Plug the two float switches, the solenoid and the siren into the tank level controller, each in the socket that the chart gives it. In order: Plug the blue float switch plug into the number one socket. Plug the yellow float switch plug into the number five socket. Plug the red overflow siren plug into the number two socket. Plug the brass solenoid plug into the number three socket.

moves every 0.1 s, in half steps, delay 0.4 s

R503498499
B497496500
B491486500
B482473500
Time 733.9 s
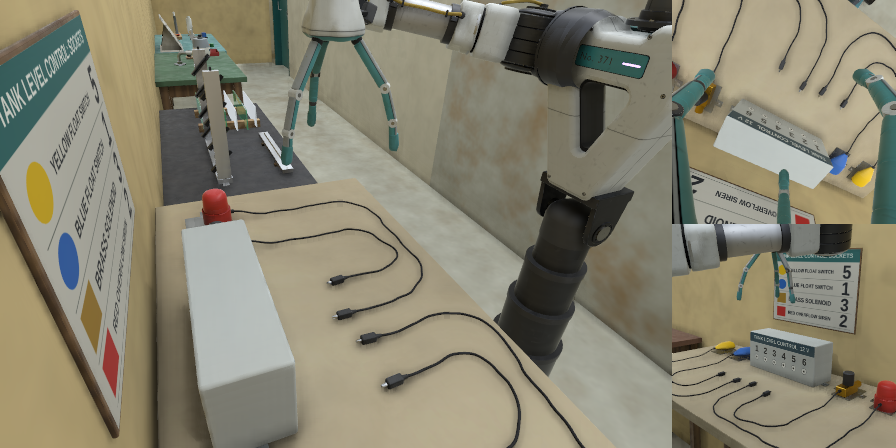C532 R500554399500600500537500407175t500404700i583548700m417548700e505510483

B474461500
B469453500
B467451500
B470455499
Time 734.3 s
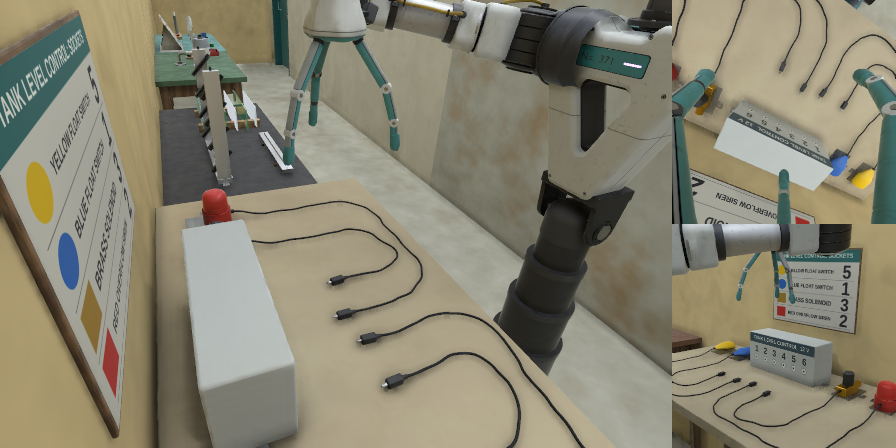C532 R501554401500600501537501407175t500404700i583548700m417548700e506510485

B475465499
B484478500
hold
hold
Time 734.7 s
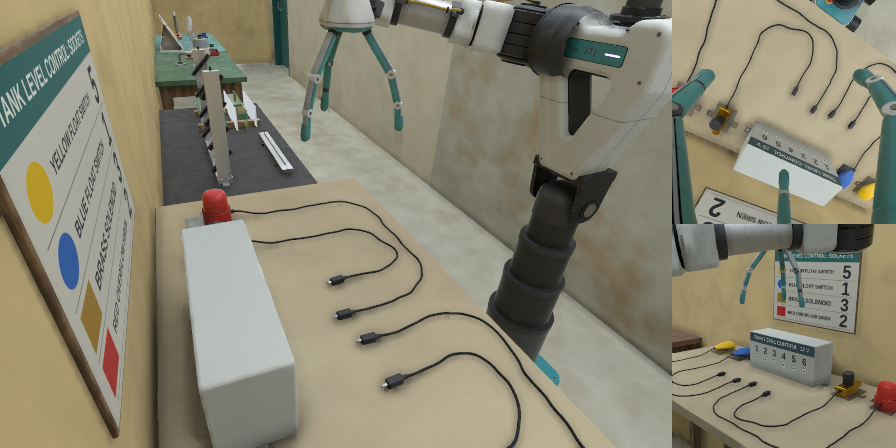C532 R505554426500600500537500407175t500404700i583548700m417548700e510510507

hold
hold
hold
hold
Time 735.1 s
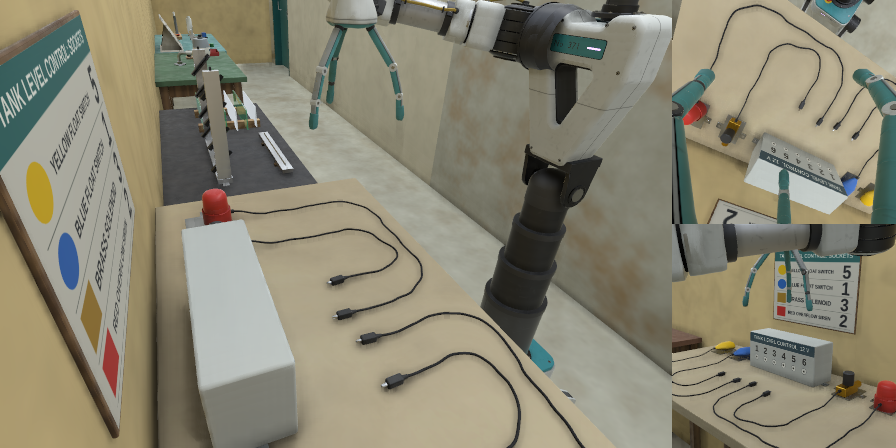C532 R507554436501600499537499407175t500404700i583548700m417548700e512510517

hold
hold
hold
hold
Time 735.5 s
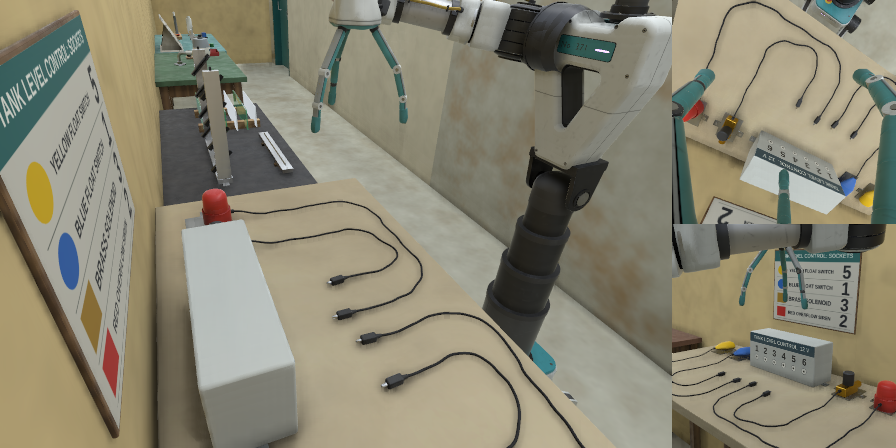C532 R508554433500600500537500407175t500404700i583548700m417548700e513510516

hold
hold
R503498497
R508504490501496503500t500506500i495497500m505497500
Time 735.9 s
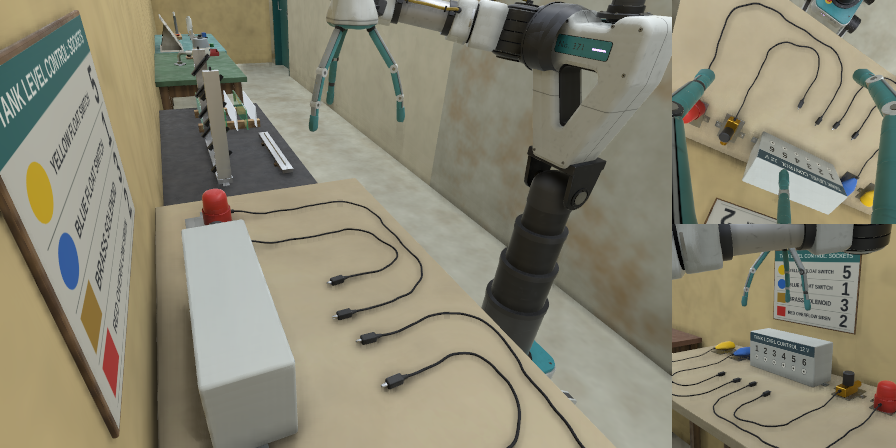C532 R507554435500600500537500407175t500404700i583548700m417548700e512510518

R511510481502490507500t500512500i490494500m510494500e501490492
R517520464504484512500t500512500i490494500m510494500e502476477
R521526452505478515500t500511500i491495500m509495500e504462465
R526534437508472520500t500511500i490495500m510495500e504458453
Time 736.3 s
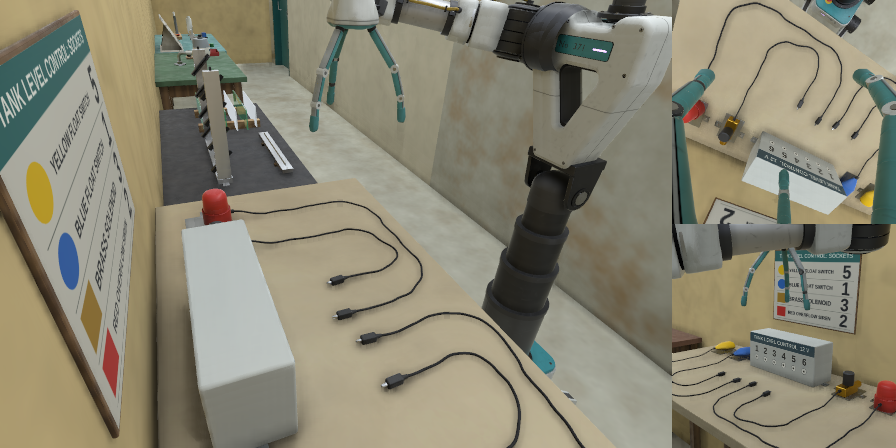C532 R507554434500600500537500407175t500404700i583548700m417548700e513510518

R531542430507468522500t500511500i491495500m509495500e502472439
R533548425509464524500t500511500i491495500m509495500e501484430
R535548423509462524500t500511500i491494500m509494500
R535548423509462524500t500511500i491494500m509494500
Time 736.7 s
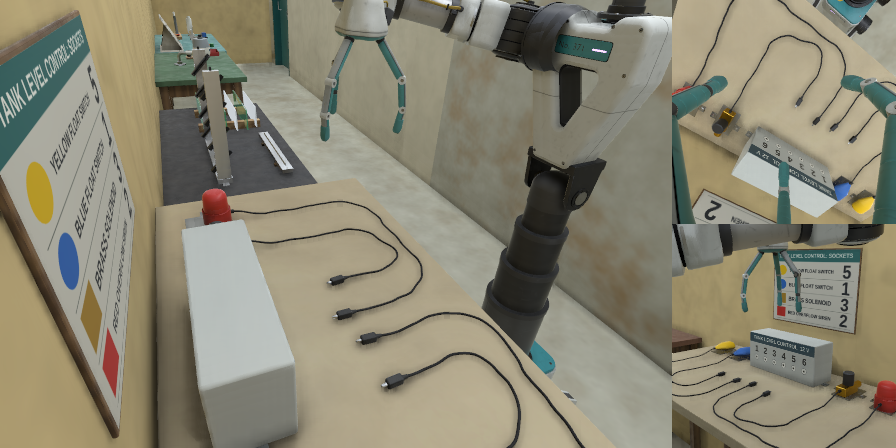C532 R509557430495600502544504410151t500419700i571541700m429541700e513506514

R535548423509462524500t500511500i490494500m510494500
R537550424508464526500t500511500i490495500m510495500
R535550423508464526500t500511500i490495500m510495500
R536550426508464526500t500512500i490494500m510494500
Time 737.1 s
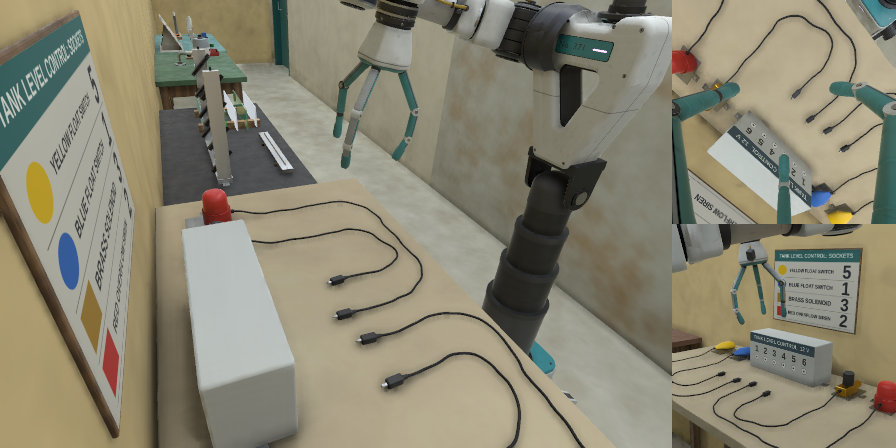C532 R513566416480598505562517423118t500436700i557533700m443533700e513502501

R535550425509462524500t500512500i490494500m510494500
R536552428509462524500t500512500i490494500m510494500
R534552427509462524500t500512500i489494500m511494500
R534552427508462526500t500513500i489494500m511494500
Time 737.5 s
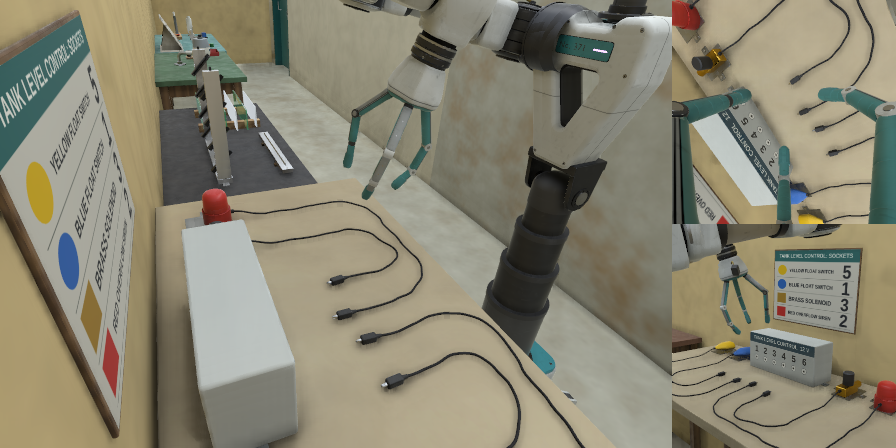C532 R517574405466594504572529437092t500449700i546527700m454527700e515502486

R533554429508464526500t500513500i489494500m511494500
R533554429508464526500t500506500i489494500m511494500
R533556431509464524500t500506500i495497500m505497500
R533556431510462525500i495497500m505497500
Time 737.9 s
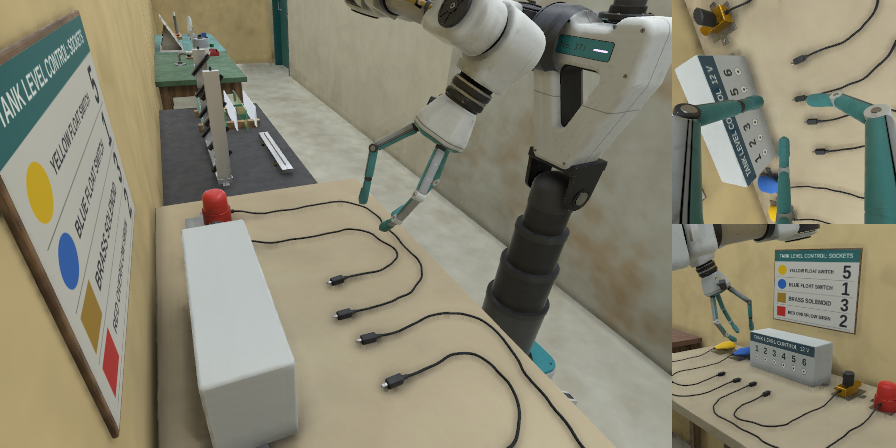C532 R522583391451587500579544458057t500467700i531518700m469518700e518503471

R533558431509462524500t500508498i491495497m509495497e537532430
R532560433509462524500t500501500i498498500m502498500e538536433
R529562436509462524500
R526566439509462524500
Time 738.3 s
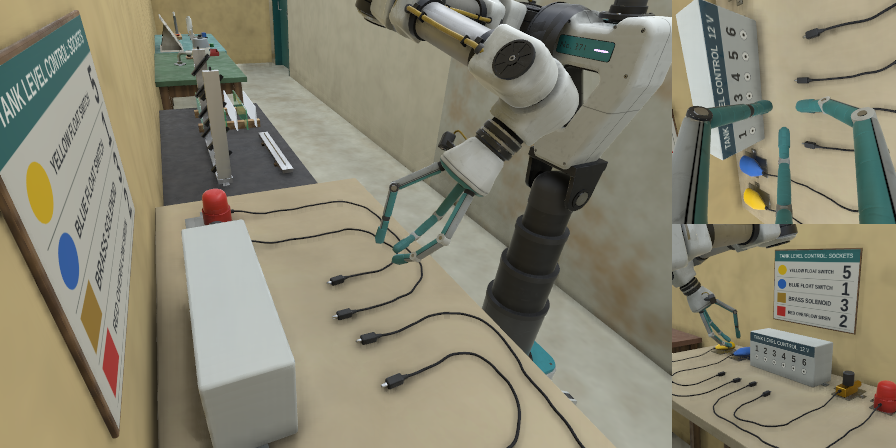C532 R525591380441580494579556475034t500477700i520512700m480512700e524506457

R525568441508462526500t500499500i501501500m499501500
R521568446509464524500e535548453
R516566453507466522500e524560468
R511560463506470519500e513562481
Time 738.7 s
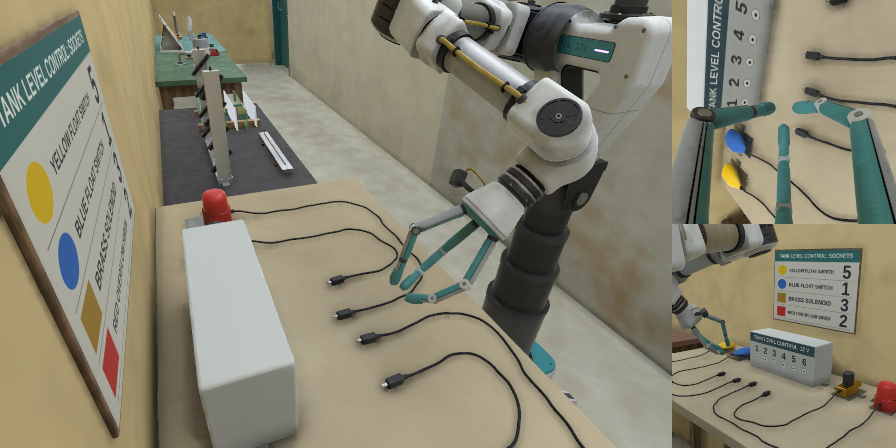C532 R529601368433572484574568496025t500481700i516509699m484509699e531511445

R505556474505474517500e505558493
R503546484504480514500e504544495
R500534494503486510500
R501520498502492507500
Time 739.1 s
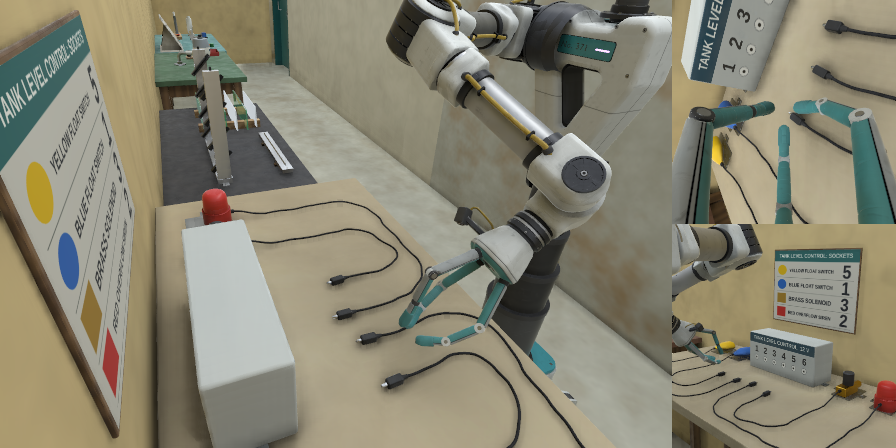C532 R532613357427563472561578516027t500480700i517510699m483510699e537519437

hold
hold
hold
hold
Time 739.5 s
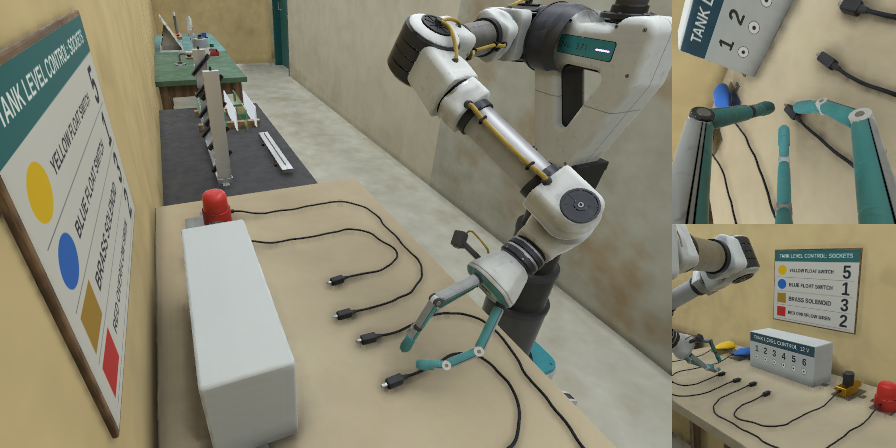C532 R533621354426558465553582524027t500480700i517510699m483510699e539527435

hold
hold
R504496501
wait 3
R484514484
R470530470500502500500t500502500i498499500m502499500
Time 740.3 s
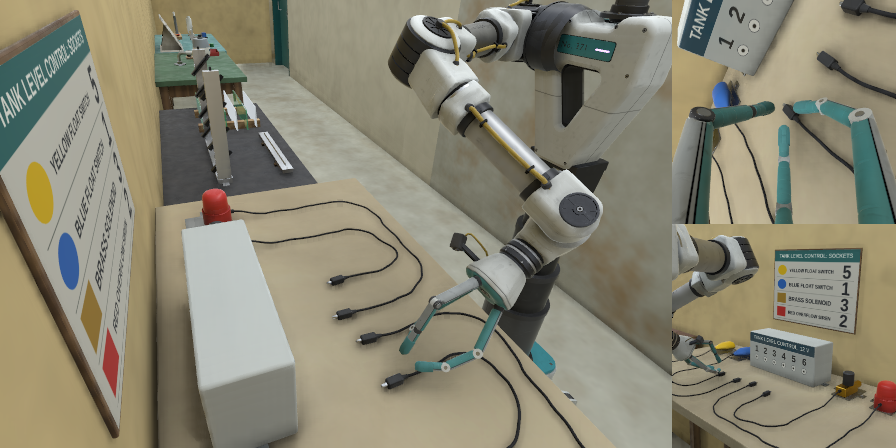C532 R533621354426557464551582525027t500480700i517510699m483510699e539528435

R468540470t500505499i495497499m505497499
R479536482500502500500t500501500i499499500m501499500
R492528493
R498522499t500502501i499499501m501499501e498530506
R500520500t500505500i496498500m504498500
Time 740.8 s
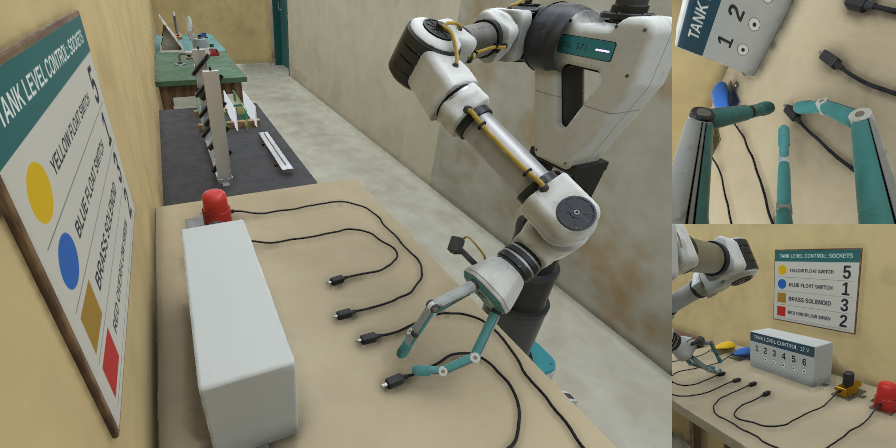C532 R530623352426557465552582525027t500481700i517510699m483510699e539529434

R502518501t500506500
R502512501t500506500i495499500m505499500
R502512501t500505500i500503501m501502501
Rt500503498i496502499m504502499
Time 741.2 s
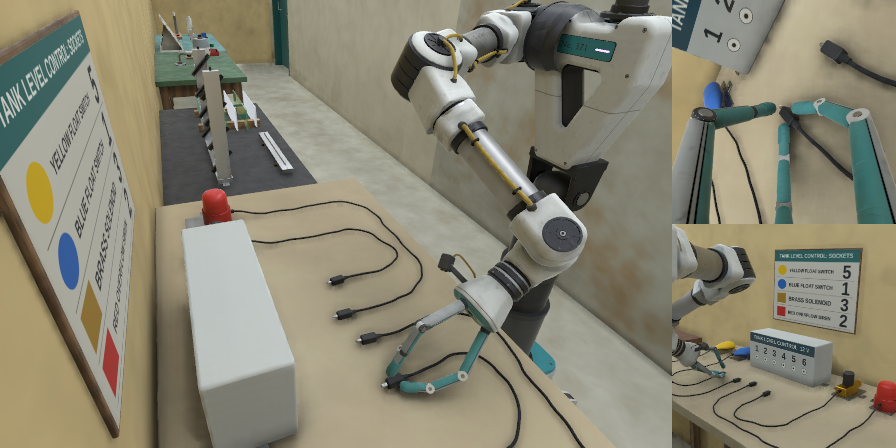C532 R527629349425557466552582524022t500483700i515508700m485508700e540534434

Rt500509496i489499496m510499496
Rt500514494i483496494m517496494
Rt500515494i483496494m517496494
Rt500514495
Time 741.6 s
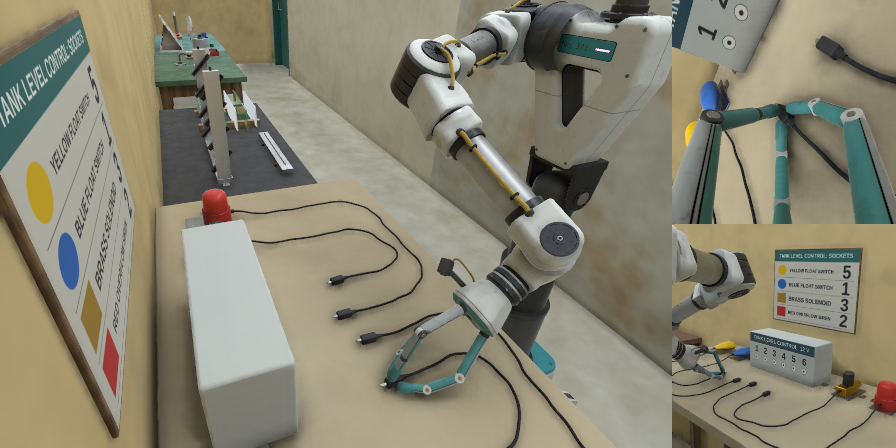C532 R528631349425557465552582524012t500488700i512503699m488503699e540537434

hold
R502500501
R502490501
R496472499500502500500
R485454499
R463440496499504504500t500508497i483492493m518492493
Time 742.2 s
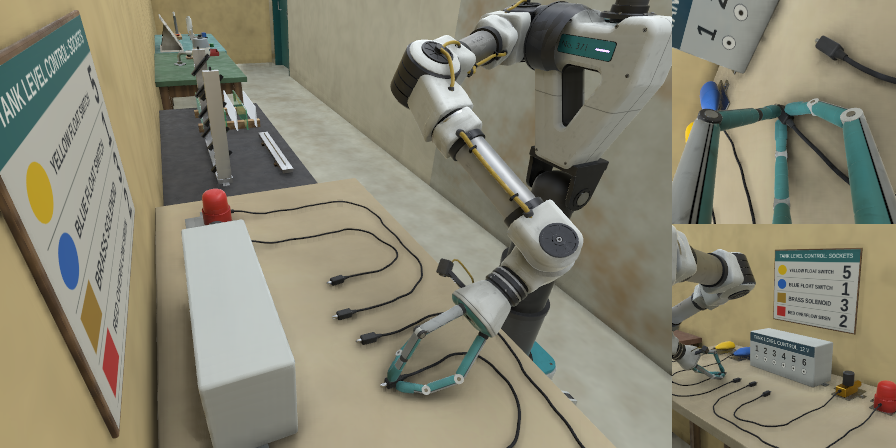C532 R527631349425557465551582524009t500489698i511502698m489502698e540537434

R435438492499504504500i482491492
R410450485498506506500t500507498
R397466481i482492493
R398482477498504506500
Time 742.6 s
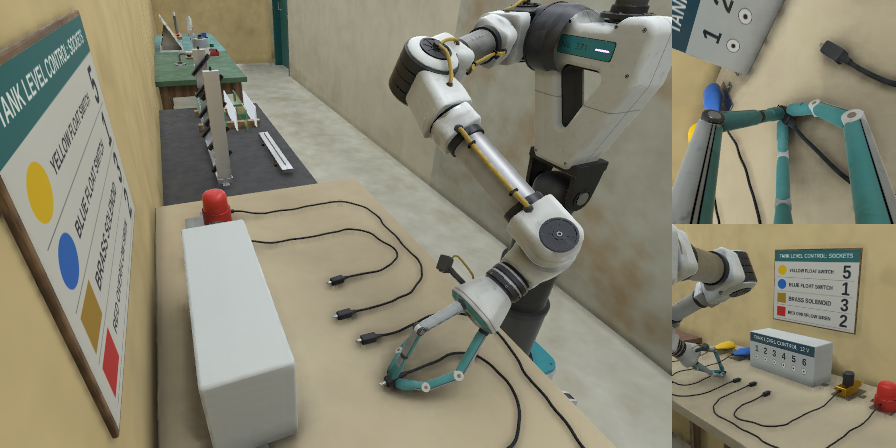C532 R527628349425557466552582523007t500494697i511504699m489505699e539535435

R407492476e494504506
R425498478499502504500
R441502481499502504500
R462502487t500507498i481493493m519493493
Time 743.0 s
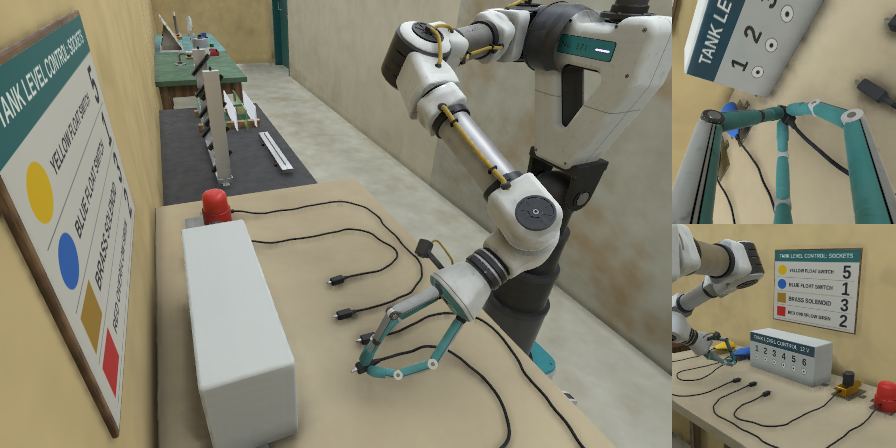C532 R516620348423555467550584522007t500493697i511504698m489504699e536530438

hold
R495498496
hold
hold
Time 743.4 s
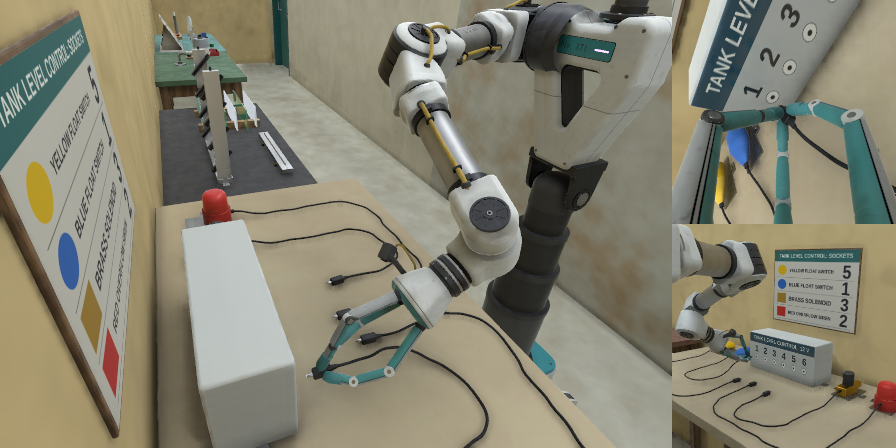C532 R500618344421553468549585520007t500493698i511504699m489504699e535531439

hold
R501500498499500502500
R497500497499500504500t500506498i480493492m520493492
R491500495
R487500493499500504500
R486498493
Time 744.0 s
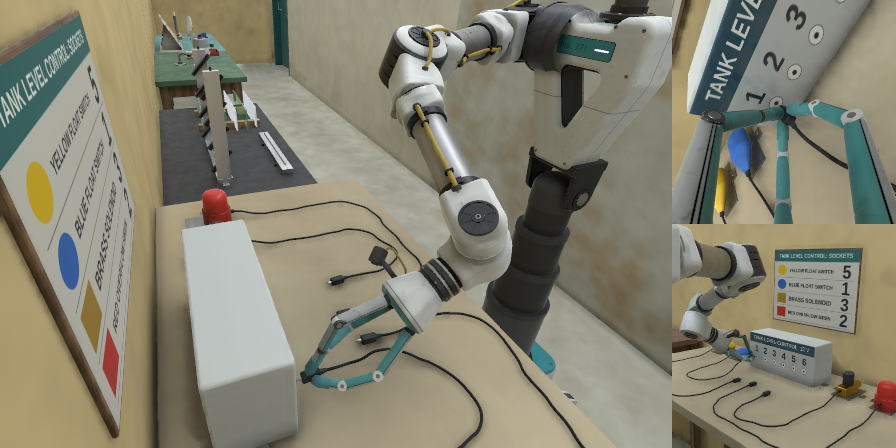C532 R496619342421552468548585520007t500493698i511504699m489504699e535532439

R487498495
R491496497i480494492
Ri481494492m519494492
hold
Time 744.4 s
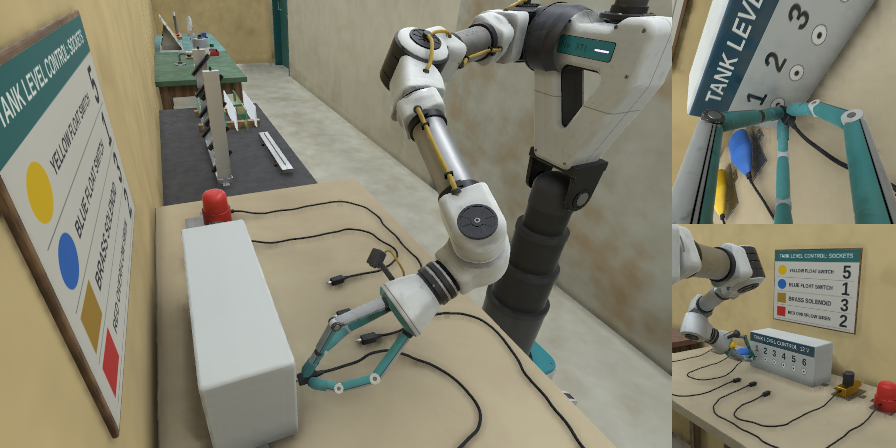C532 R495619342420551468547586519007t500493698i511504699m489504699e536533438

Rt500505499
hold
hold
R492498499t500510496i472488487m528488487
